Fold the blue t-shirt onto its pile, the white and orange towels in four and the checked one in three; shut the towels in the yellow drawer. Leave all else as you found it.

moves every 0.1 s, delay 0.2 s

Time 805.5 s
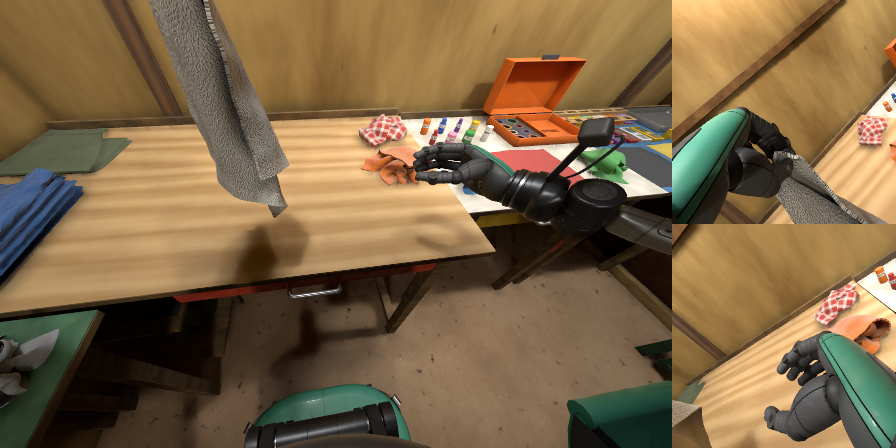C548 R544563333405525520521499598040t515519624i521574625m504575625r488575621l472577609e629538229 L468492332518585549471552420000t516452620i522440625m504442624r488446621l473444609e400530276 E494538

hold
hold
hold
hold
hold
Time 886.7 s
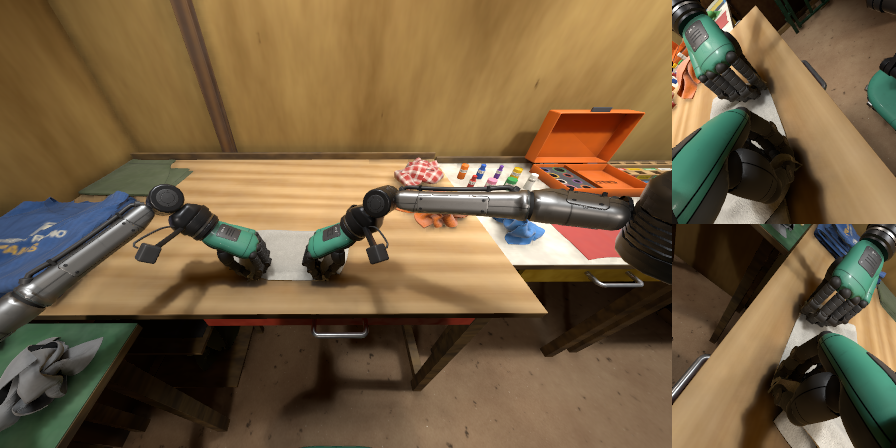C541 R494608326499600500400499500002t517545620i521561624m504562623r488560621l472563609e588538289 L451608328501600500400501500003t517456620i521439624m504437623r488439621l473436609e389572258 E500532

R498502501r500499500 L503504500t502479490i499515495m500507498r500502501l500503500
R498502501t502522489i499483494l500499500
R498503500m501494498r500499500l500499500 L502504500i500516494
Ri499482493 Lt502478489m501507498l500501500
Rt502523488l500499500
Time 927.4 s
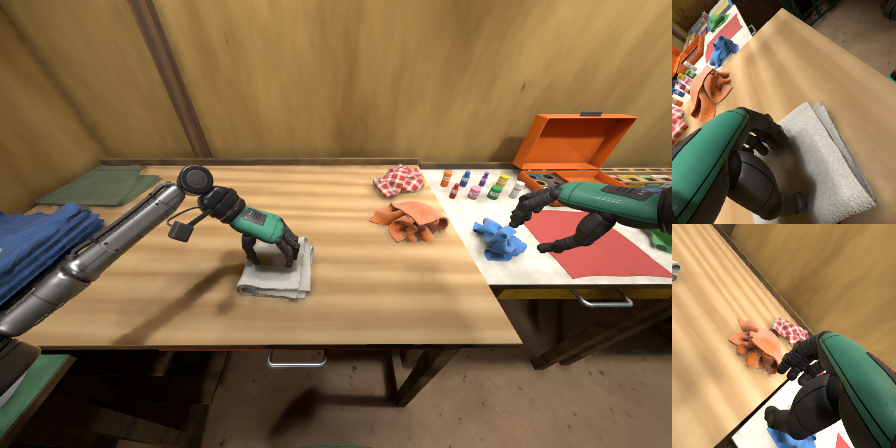C542 R584569319486596526454470584040t515520624i521574625m504575625r488575622l472577609e626541207 L463601331500600500400500502060t515491625i521416625m504416625r488415622l473413609e396572267 E500532

L487500491 B509487500
L488499492 B508487501
L488500492 B508488500
L489499492 B508488500
L489500493 B507489500
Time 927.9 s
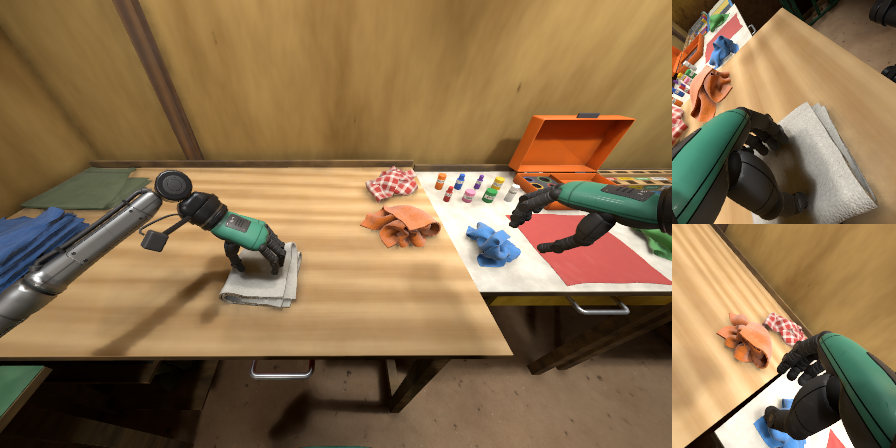C542 R584569319486596526454470584040t515520624i521574625m504575625r488575622l472577609e626541207 L457601326500600500400500503060t515491625i521416625m504416625r488415622l473413609e391571261 E500532

L490500494 B506490500
L491499494 B506491500
L492500494 B506492500
L493500495 B505493500
L494500496 B504494500
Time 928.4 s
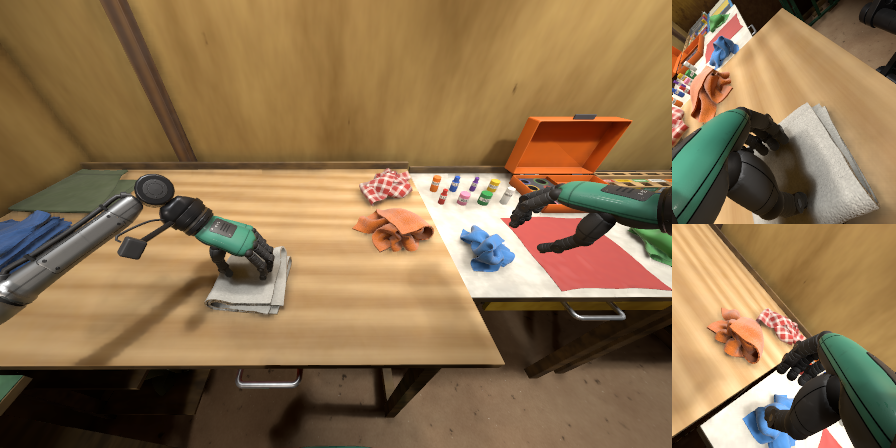C542 R584569319486596526454470584040t515520624i521574625m504575625r488575622l472577609e626541207 L451601323500600500400500502060t515491625i521416625m504416625r488415622l473413609e387569256 E500532

L495500497 B503494500
L496500497 B503495500
L497499498
L498499499 B501498500
L498500499
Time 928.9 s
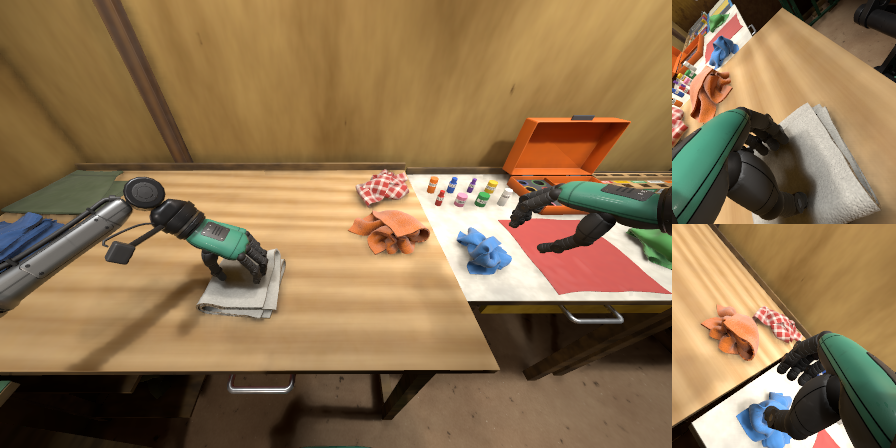C542 R584569319486595526454470584040t515520624i521574625m504575625r488575622l472577609e627541207 L448601321500600500400500503060t515491625i521416625m504416625r488415622l473413609e385568254 E500532

hold
hold
hold
L500501500
hold
L500503500
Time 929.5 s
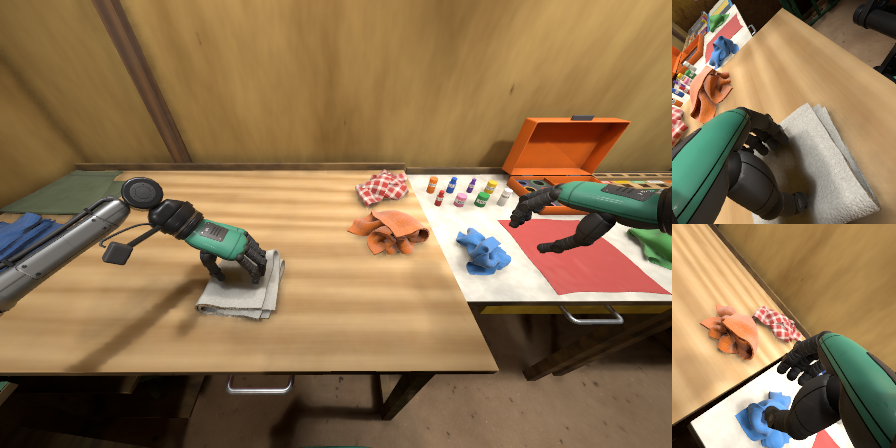C542 R584569319486596526454470584040t515520624i521574625m504575625r488575622l472577609e627541207 L448601321500600500400500503060t515491625i521416625m504416625r488415622l473413609e385567253 E500532

L500504500
L500505500
L500506500
L500506500
L500505500
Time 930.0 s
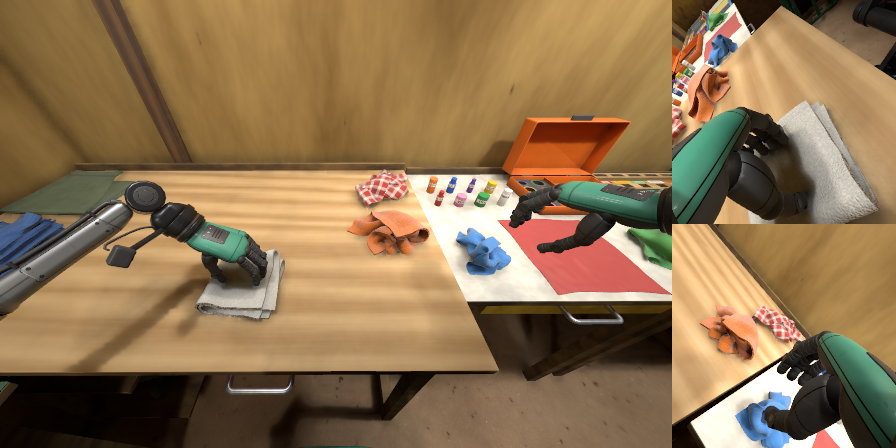C542 R584569319486596526454470584040t515520624i521574625m504575625r488575622l472577609e627541207 L448603321500600500400500503060t515491625i521416625m504416625r488415622l473413609e385568253 E500532

L500503500
L500503500t501499500
Li500499500
hold
hold
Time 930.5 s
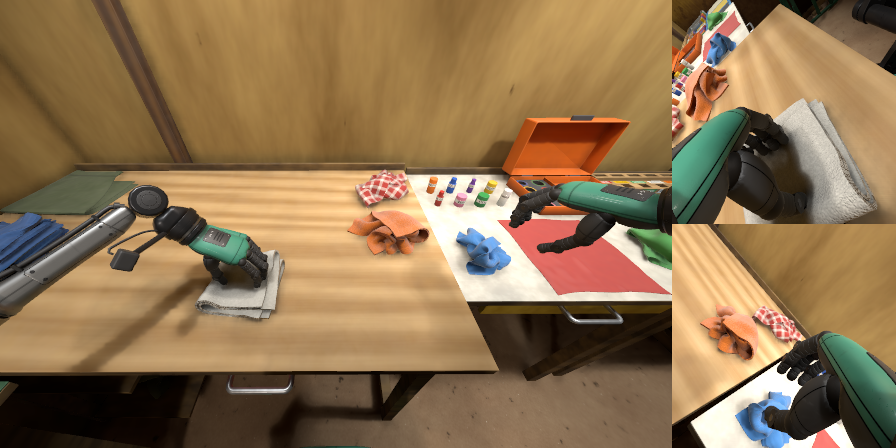C542 R584569319486596526454470584040t515520624i521574625m504575625r488575622l472577609e627541207 L448605321500600500400500503060t515491625i521416625m504416625r488415622l473413609e385569253 E500532

L503502499
L507502497
L514501495
L521501494m500499501
L525501492m500498501
L527502491i501498501r500499500
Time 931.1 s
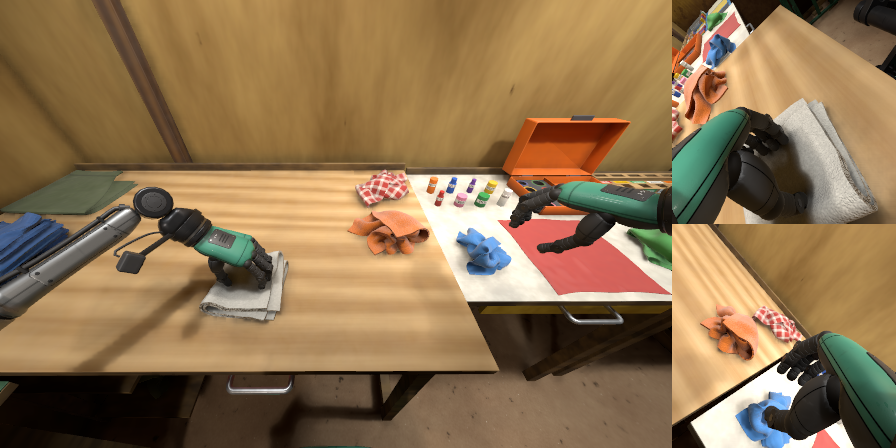C542 R584569319486596526454470584040t515520624i521574625m504575625r488575622l472577609e627541207 L452605320500600500400500502060t515491625i521416625m504416625r488416622l473413609e386569253 E500532

L528502491t501499499
L528501491
L528502491m499498500
L528502491t500499500
L528501491
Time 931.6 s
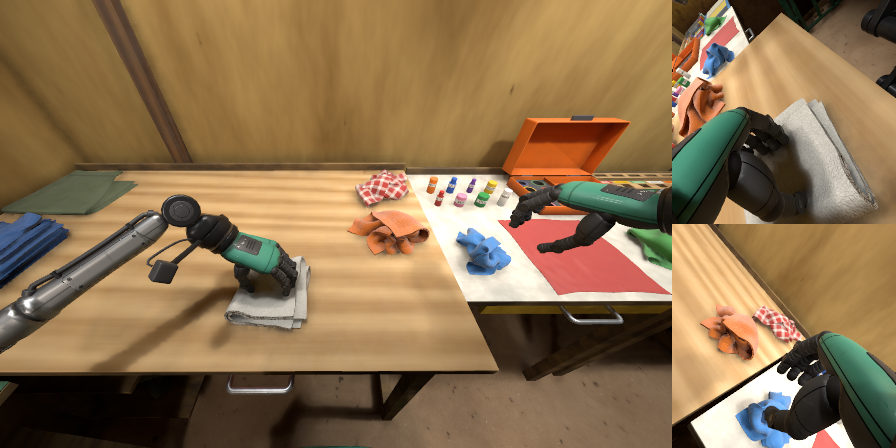C542 R584569319486596526454470584040t515520624i521574625m504575625r488575622l472577609e627541207 L466605316500600500400500502060t515491624i521416626m504416626r488415621l473413609e389573256 E500532

L528501491i500498499
L528502491
L529501492t500499501
L529501493m500498500
L529501494
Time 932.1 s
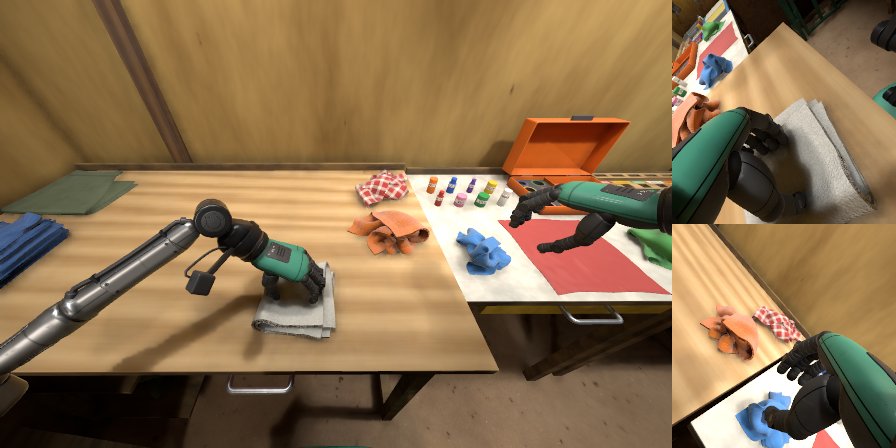C542 R584569319486596526454470584040t515520624i521574625m504575625r488575622l472577609e627541207 L480605312500600500400500502060t515491624i521416625m504416625r488415621l473413609e395577261 E500532

L529502495
L529502495
L528501495
L528501495
L529501495i501499500
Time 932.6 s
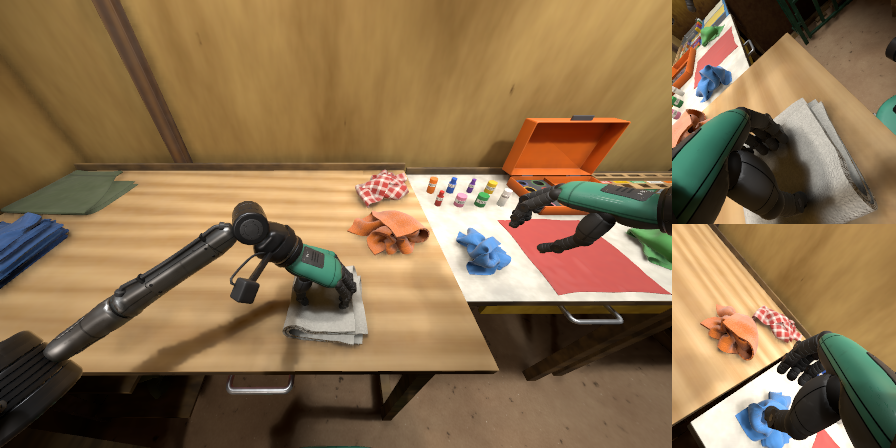C542 R584569319486596526454470584040t515520624i521574625m504575625r488575622l472577609e627541207 L495605309500600500400500502060t515491625i521415625m504416625r488415621l473413609e404581267 E500532

L529502495m501499501
L529501496
L528501496
L528502496
L529502497
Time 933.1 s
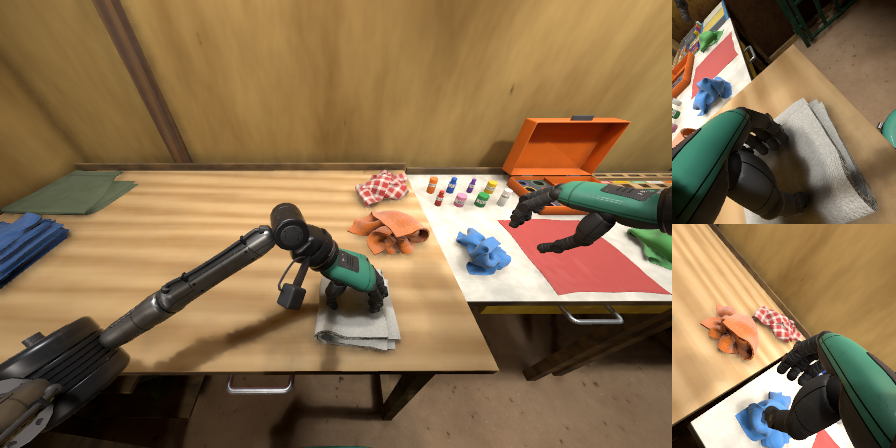C542 R584569319486596526454470584040t515520624i521574625m504575625r488575622l472577609e627541207 L510605307500600500400500502060t515491625i522416625m505416625r488415621l473413609e415583273 E500532

L529501497m499498500
L529501498i499499501
L529501499
L529502499t500499499
L527502498
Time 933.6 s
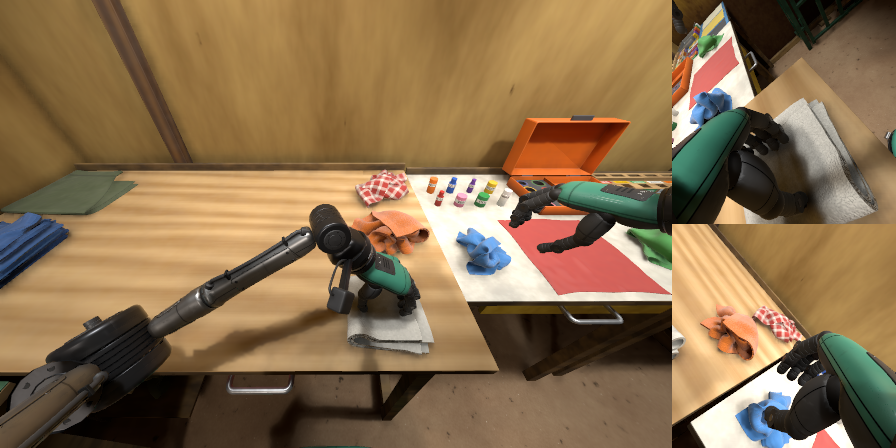C542 R584569319486596526454470584040t515520624i521574625m504575625r488575622l472577609e627541207 L525605305500600500400500503060t515491625i521415626m504416625r488415621l473413609e427584277 E500532

L523502499i500498500m500499500r500502500l500502500
L517501500t500494500i500501499m500502500r500506500l500506500
L512501499
Lt500495501m500502500r500505500l500504500
Li500501500m500502500r500504500l500503500
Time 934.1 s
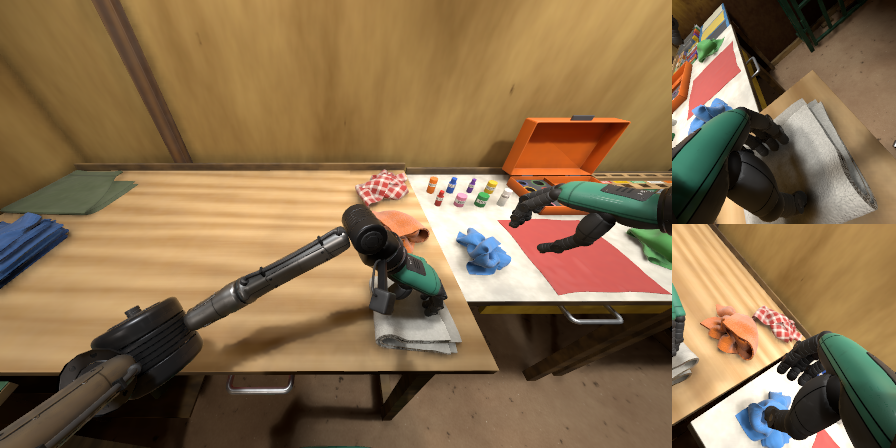C542 R584569319486596526454470584040t515520624i521574625m504575625r488575622l472577609e627541207 L537605305500600500400500503057t515489624i521417625m504417625r488418622l473417609e438583280 E500532

Ll500503500
L500502500
L500501500
L500498500t500499499r500499500l500499500
L499493501t500501499m500499500r500497500l500496500
L498486502r500495500l500495500
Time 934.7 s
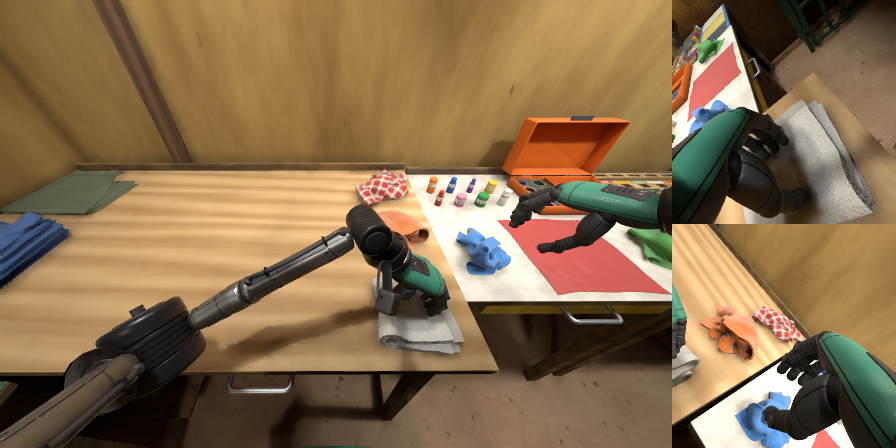C542 R584569319486596526454470584040t515520624i521574625m504575625r488575622l472577609e627541207 L538605305500600500400500503053t515487625i521418625m504419625r488423622l473422609e439583280 E500532

L496480504t500502500l500495500
L492479508501499499500
L487480513500497498500
L483483518500496498500
L480485520500496497500
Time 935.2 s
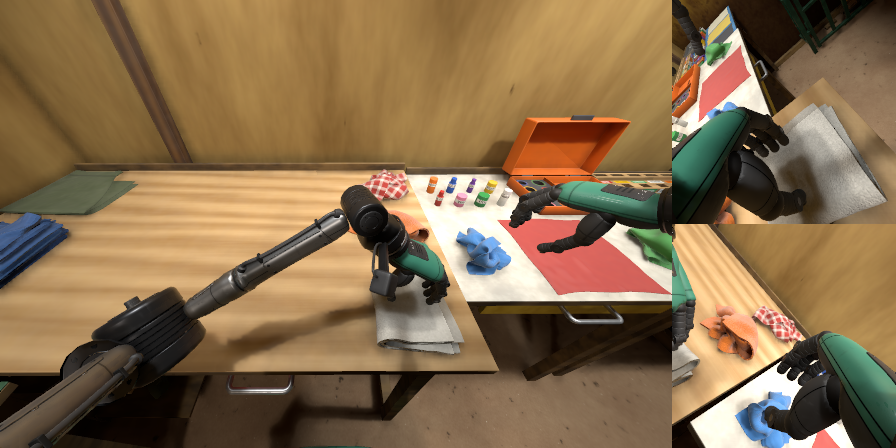C542 R584569319486596526454470584040t515520624i521574625m504575625r488575622l472577609e627541207 L535596307501600500400501501055t515488624i521418625m504419625r488418622l473415609e438580282 E500532

L479487521500496497500e483494501
L479487521500495497500
L479487522500495497500
L480488523500496497500
L480490524500496498500
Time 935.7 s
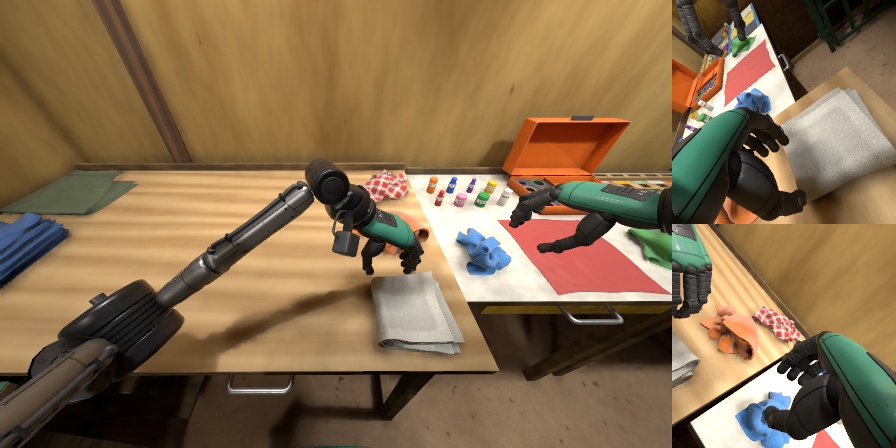C542 R584569319486596526454470584040t515520624i521574625m504575625r488575622l472577609e627541207 L525589318507600501400507493055t515489624i521418625m504419625r488418622l473415609e431577283 E500532

L481492525500496499500
L482495526500496499500
L483498527500497500500
L484499528501497500500
L485499528501497500500
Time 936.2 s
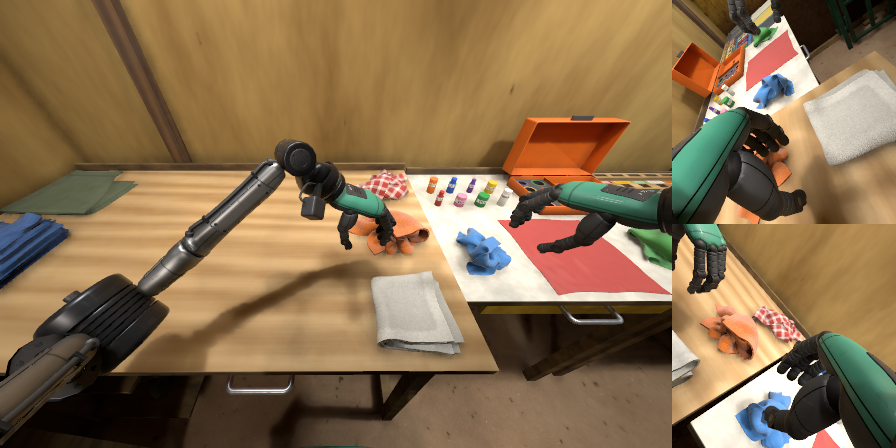C542 R584569319486596526454470584040t515520624i521574625m504575625r488575622l472577609e627541207 L514584332510599501402510486055t515489624i521418625m504419625r488418622l473415609e426575284 E500532

L484500528500497500500
L484500528500497500500
L486500526500497500500
L488500522500497500500
L491499516
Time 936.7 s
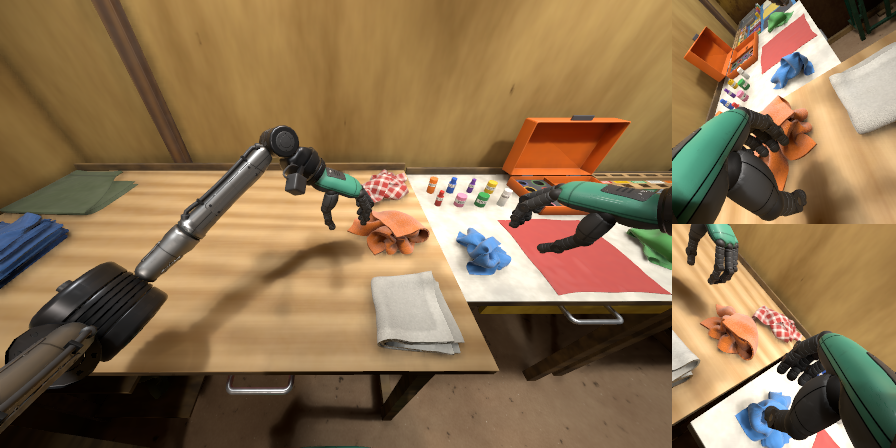C542 R584569319486596526454470584040t515520624i521574625m504575625r488575622l472577609e627541207 L506584347510599501402510481055t515489624i521418625m504419625r488418622l473415609e426571286 E500532

L494499510501499500500
L497500505
hold
hold
hold
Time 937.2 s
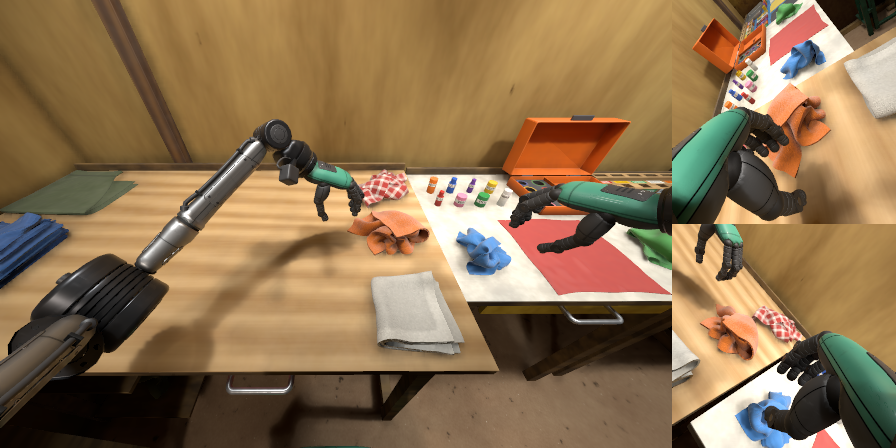C542 R584569319486596526454470584040t515520624i521574625m504575625r488575622l472577609e627541207 L502584354510599502403510478055t515489624i521418625m504419625r488418622l473415609e427569287 E500532

L501500501500498501500t500496500i500501500r500501500l500502500
L502500503500496501500t501492500i500504500m500502500
L504501505500493500500t500497500i500501500m500501500
L505502507500490500500t500501500
L506503509499487501500
L506503510499486501500
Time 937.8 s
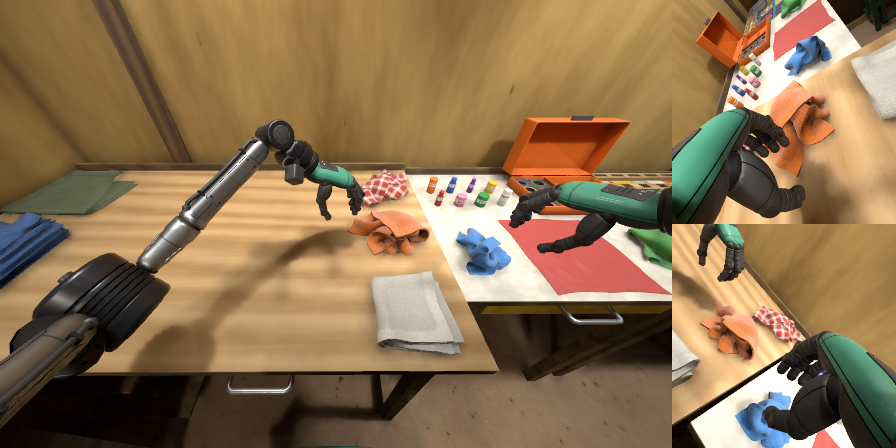C542 R584569319486596526454470584040t515520624i521574625m504575625r488575622l472577609e627541207 L503585355509600503404510473048t515483624i521421625m504420625r488419622l473417609e428569288 E500532

L507503510500485501500
L507503510500485501500
L507503510500486501500
L507504510500486501500
L507505510500486501500
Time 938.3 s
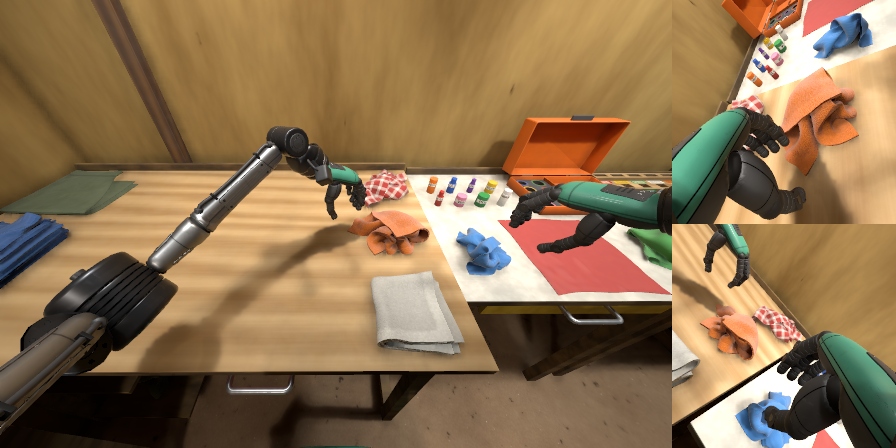C542 R584569319486596526454470584040t515520624i521574625m504575625r488575622l472577609e627541207 L507587360507600503414507449052t515486624i521420625m504420625r488419622l473417609e431569288 E500532

L507505510500486501500
L507506510500485501500
L508508509500486501500
L508510509499487501500
L508512509499488501500
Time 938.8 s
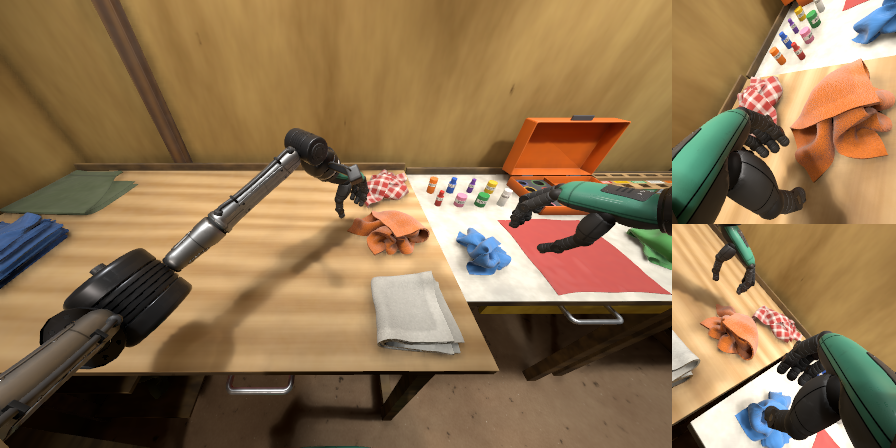C542 R584569319486596526454470584040t515520624i521574625m504575625r488575622l472577609e627541207 L510589366504600504431505428052t515486624i521420625m504420625r488419622l473417609e435568289 E500532

L509514508499488502500
L509515507499488502500
L508514506499490501500
L507513506499491500500
L506509504499493500500
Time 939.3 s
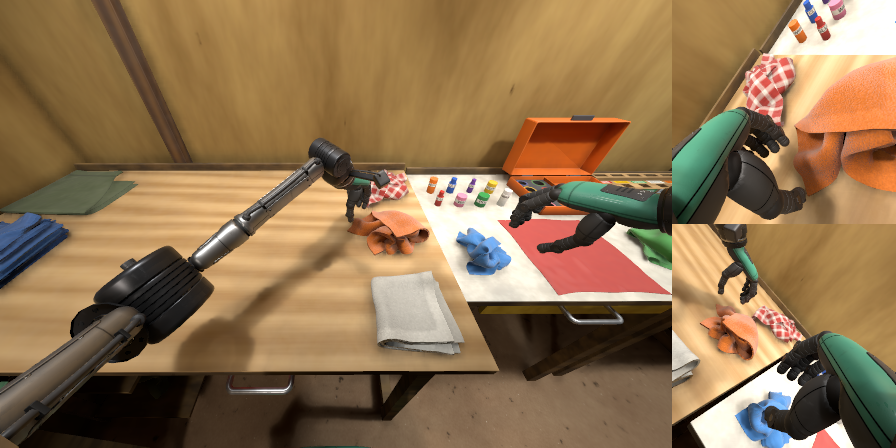C542 R584569319486596526454470584040t515520624i521574625m504575625r488575622l472577609e627541207 L515596370501600502449502414052t515486624i521420625m504420625r488419622l473417609e444568290 E500532

L504506502499496501500
L501503501500498501500
hold
hold
L500501500500501500500
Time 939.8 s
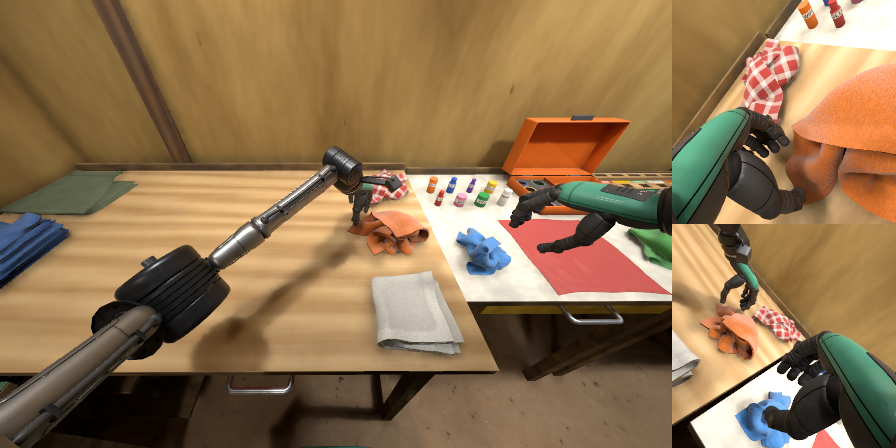C542 R584569319486596526454470584040t515520624i521574625m504575625r488575622l472577609e627541207 L517601372500600500459500409052t515486624i521420625m504420625r488419622l473417609e449567290 E500532

L501502499500503500500
L501504498500506500500
L501505498500508500500e495500500
L501507498500508500500
L501508498500506500500
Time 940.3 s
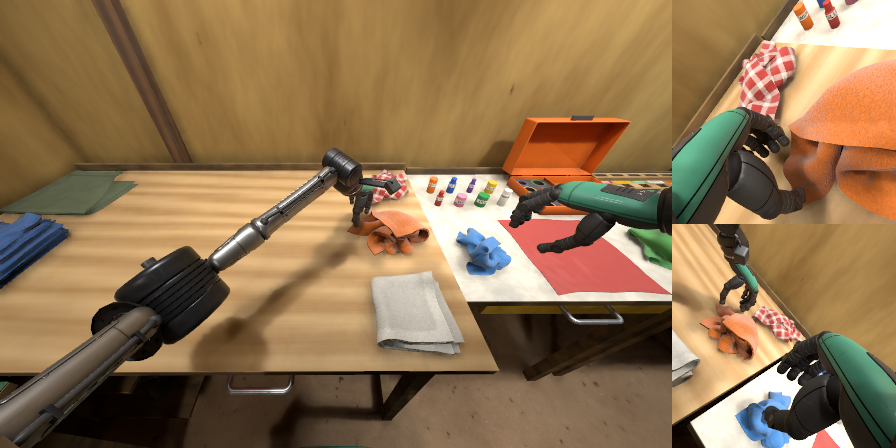C542 R584569319486596526454470584040t515520624i521574625m504575625r488575622l472577609e627541207 L518602372500600500455500411052t515486624i521420625m504420625r488419622l473417609e448568290 E500532

L501509498500504500500
L500508498
L500507499
L500507500
L500506500
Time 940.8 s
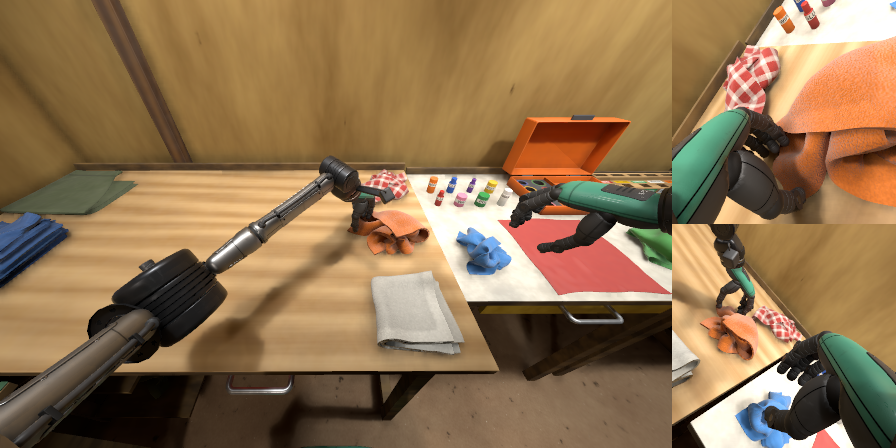C542 R584569319486596526454470584040t515520624i521574625m504575625r488575622l472577609e627541207 L518606371500600500447500415052t515486624i521420625m504420625r488419622l473417609e447569290 E500532

L500505499
hold
hold
L500505501t500498501i501502501m500502501r500502500l500502500
Lt501493500i501504500m500501500r500506500l500506500
L501505502t501481497i500509499m500504499r500506500
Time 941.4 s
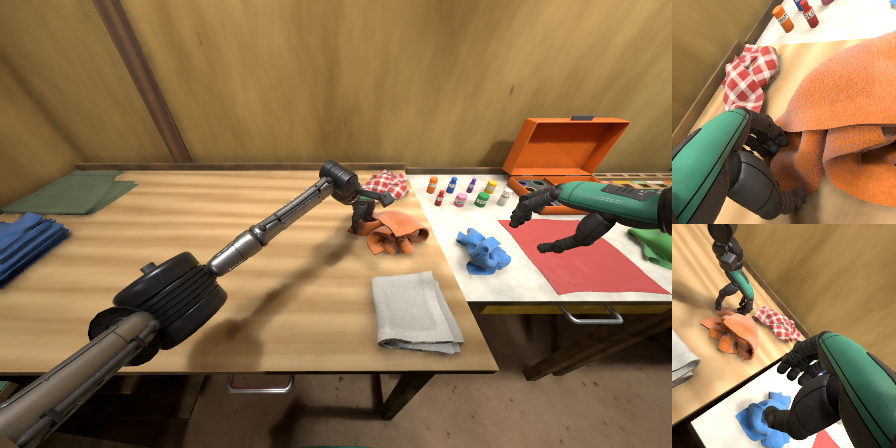C542 R584569319486596526454470584040t515520624i521574625m504575625r488575622l472577609e627541207 L519608371500600501447501415052t515487624i520420625m504420625r488419622l473417609e447570289 E500532

Lt503469493i500515498m500507499r500506500l500505500
L501505502t503468490i500518496m500509498r500505500l500504500
Lt502479493i500515497m500509499r500506500l500506500
L500504501t500494499i500509499m500507500r500507500l500507500
L500503501t499503503i500504501r500506500l500506500
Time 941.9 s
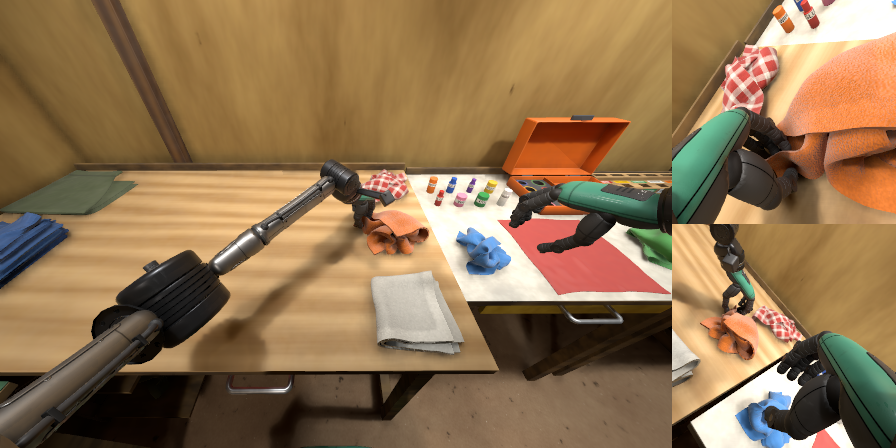C542 R584569319486596526454470584040t515520624i521574625m504575625r488575622l472577609e627541207 L519608372500600501447501415014t517460619i521433624m504428624r488426622l473424609e449569290 E500532

L500503502t499507504i500501501m500501501r500503500l500503500
L501503502t498513504i500497501m500499501r500499500l500499500
L501504502t498516505i500493502m500498502
L500503502i500494502m500499502r499500500l500499500
L500504502t499510503i500494503r500501500l500501500
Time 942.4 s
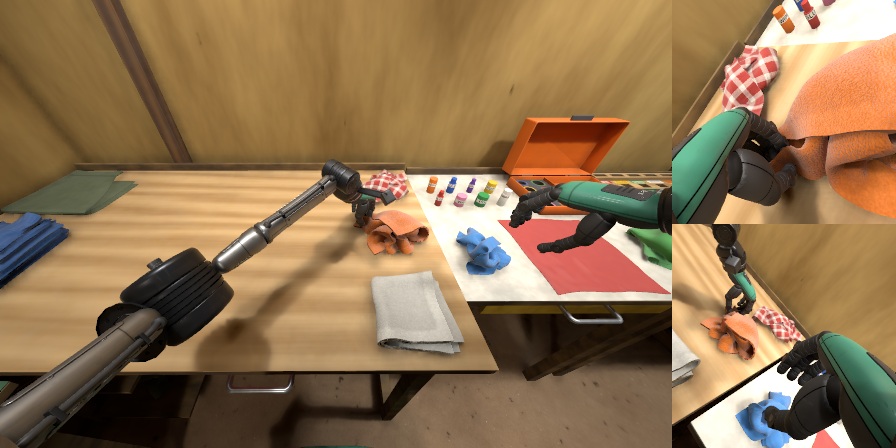C542 R584569319486595526454470584040t515520624i521574625m504575625r488575622l472577609e627541207 L520608373500600501447501415009t516461621i521439623m504434623r488433622l473431609e450568290 E500532

L501505502t500503501i500498501m500501501r500503500l500503500
L501505502t500497499i500499500r500506500l500506500
L500505502t501489497i500503499m500502499r500506500l500506500
L500505502t502481495i500506499m500503499
L501505502t503476491i500510497m500505498
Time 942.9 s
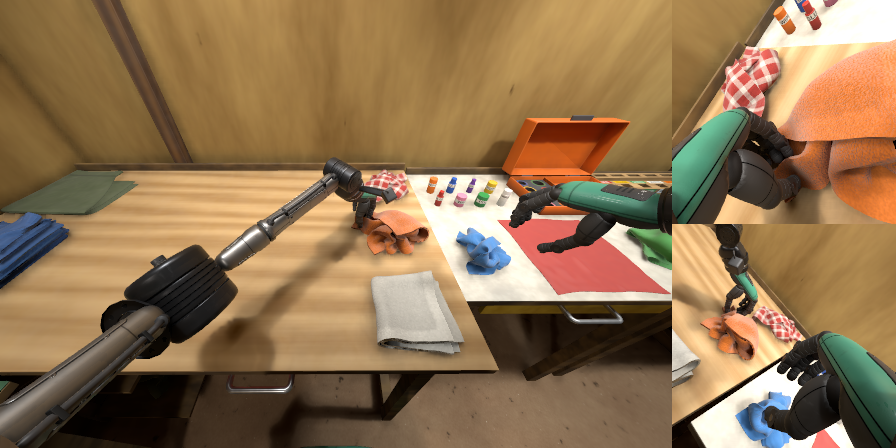C541 R584569319486595526454470584040t515520624i521574625m504575625r488575622l472577609e627541208 L521608374500600501447500415021t515472624i521437625m504435625r487435622l473433609e452567291 E500532

L501504502t503475489i500513496m500506498
L500504502t503478489i500513495m500506498r500502500l500502500
L501504502t503478489
L501504502t503477489i499513495m501506498r500502500l500502500e501495502
L501504502m501507498e500494502
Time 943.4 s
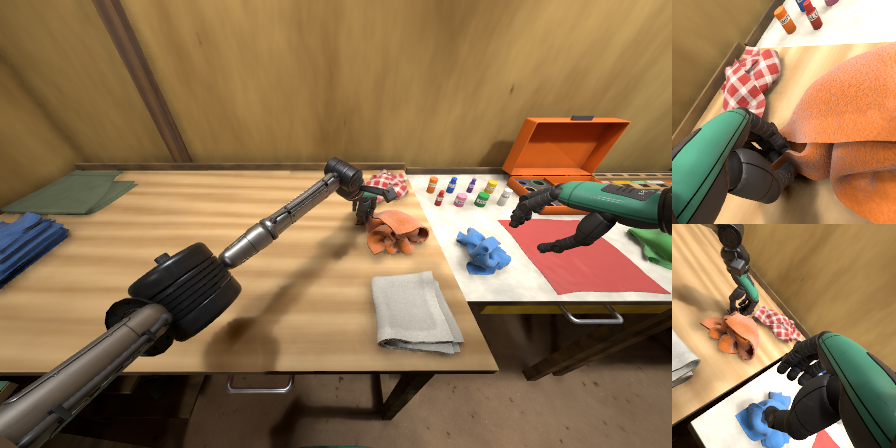C542 R584569319486596526454470584040t515520624i521574625m504575625r488575622l472577609e627541207 L521608375500600501447500415002t516457621i521441624m504439623r487439622l473437609e453566291 E500532

L501504502r500501500l500501500e500495502
Lt503477488i499514495r500502500l500502500e501497501
L500504501i499515495
Lm500507498
Lt503476488m500508498
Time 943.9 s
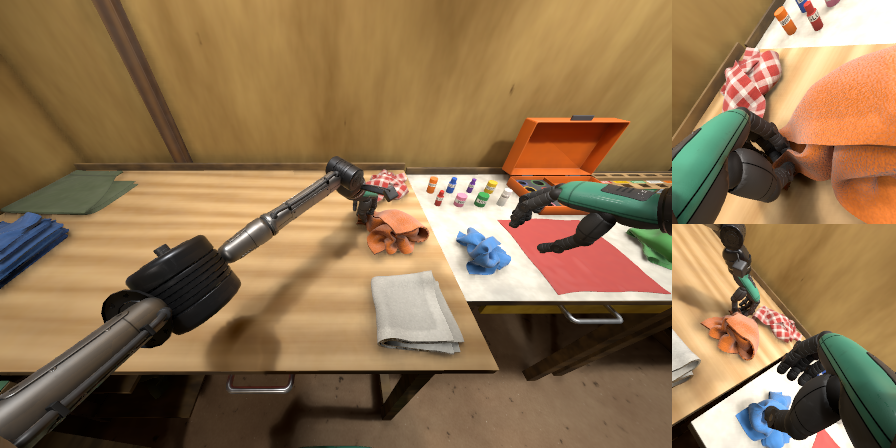C542 R584569319486596526454470584040t515520624i521574625m504575625r488575622l472577609e627541207 L522608376500600501447501415001t516456621i521441624m504440624r487442622l473440609e453564292 E500532

Li499515494r500501500l500501500
hold
Lt504475487i499516494m501508497r500501500l500501500
Lr500501500
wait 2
Lt503474487m500509497l500501500
hold
Lr500501500
Li499517493
Rt500497500i500502500m500502500r500503500l500503500 L499504500
R499500501 L498502500l500501500
R497500500500501500500r500502500l500502500 L496499500t503474486r500501500
R494500499500502500500 L494495499
R493500499500503500500 L493490498m501510496
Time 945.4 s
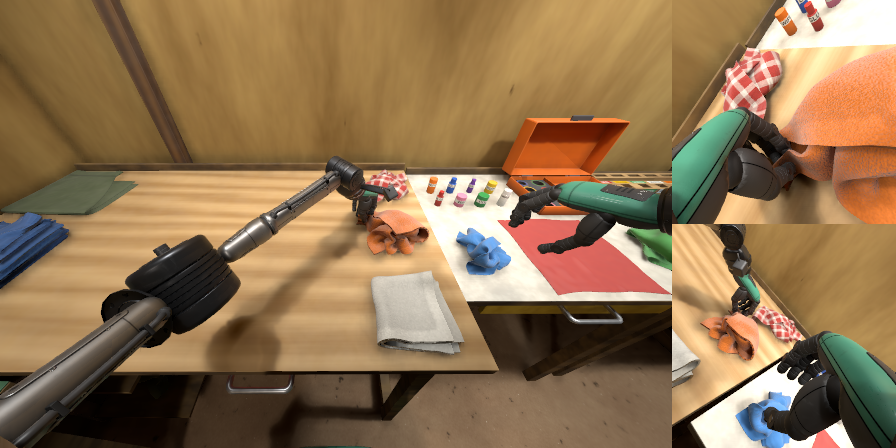C542 R584569319486596526454470584043t515518624i521576625m504576625r488577622l472579609e627541207 L522608376500600501447501415001t516457622i522441625m504440625r487445622l473443609e453564292 E500532

R492500498500503500500 L492487497
R492500498500503500500t500497500i500503500m500503500r500503500l500503500 L492486497
R492500499500503500500 L491487497
R491501500499502499500m500502500r500502500l500502500 L491487497500500499500
R491501500499502499500 L489488496501499499500
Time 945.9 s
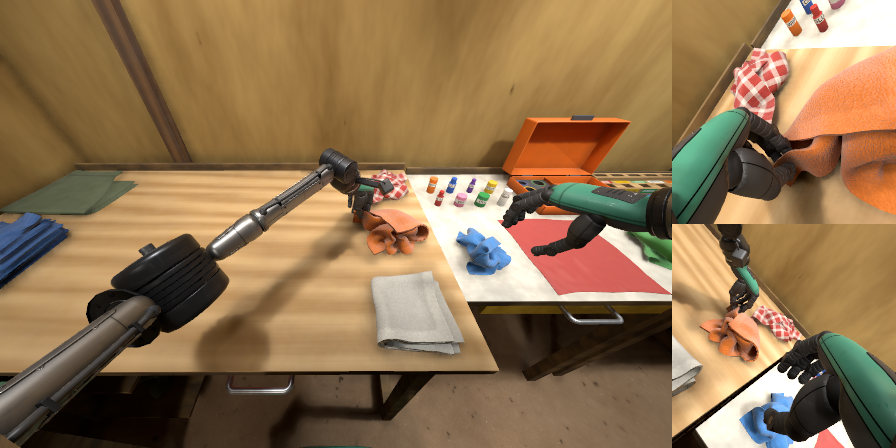C542 R580570319487596527458470586045t515517624i521577625m504577625r488578622l472580609e627540207 L518603375500600500447500415001t516457622i522441625m505440625r487446622l473444609e448563292 E500532

R491502500499503500500 L489489495
R491502499499503500500 L489489495501500499500
R491502499499502499500 L489489495
R491501500499502499500 L489489495
R491501500499502500500 L489489495501500500500
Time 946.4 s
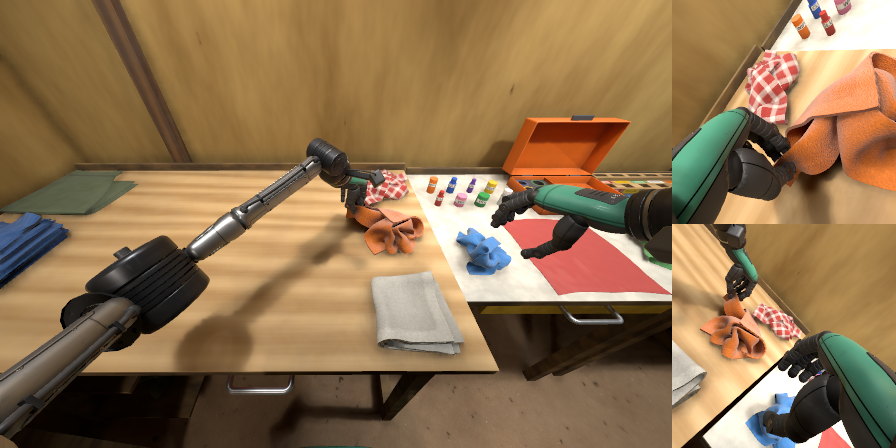C542 R576570318489596526462472588050t515514624i521579625m504579625r488580622l472582609e627539209 L512596373501600502447502415001t516457622i522441625m505440625r487446622l473444609e441564291 E500532

R491502500499503500500 L489489494
R491502500499503499500t500499500i500501500m500501500r500501500l500501500 L489490494501499499500
R490502500499502499500 L489490494
R490502500499502500500 L489489494501500499500
R490502500498502500500 L490489494
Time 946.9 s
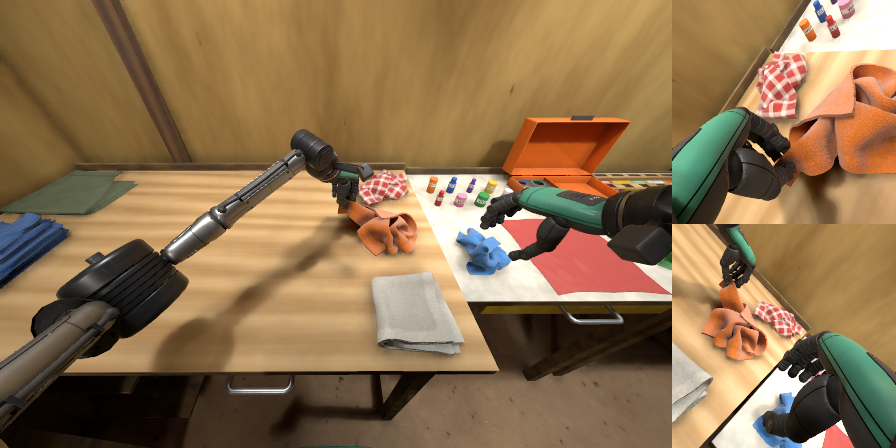C542 R571571318491597524466474590050t515514624i521579625m504579625r488580622l472582609e628539212 L506591370502600504448505415001t516456622i522441625m505440625r487446622l473444609e434565290 E500532

R490502500498501499500 L489490494501500499500
R490502500499501499500 L490489493
R489503500499502499500 L489489493501500499500t503474486
R489502500 L489489493
R490502500499501500500 L490491494501500500500
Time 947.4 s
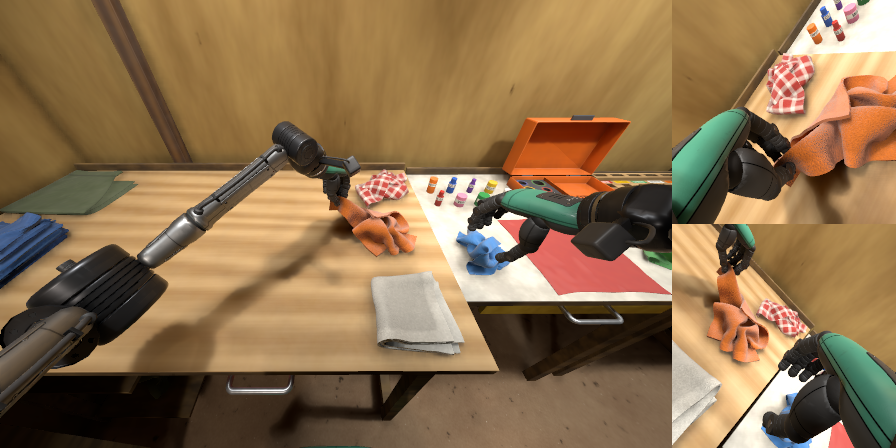C542 R566573318493597522468477592051t514514624i521580625m504580625r488581622l472583609e628538217 L501585367504600506448507415001t516456622i522441625m505440625r487446622l473444609e427566289 E500532

R491502500498501500500 L491491494
R492502500 L493492495501500499500
R495501500499501500500 L495494497
R497500500 L497497498
hold
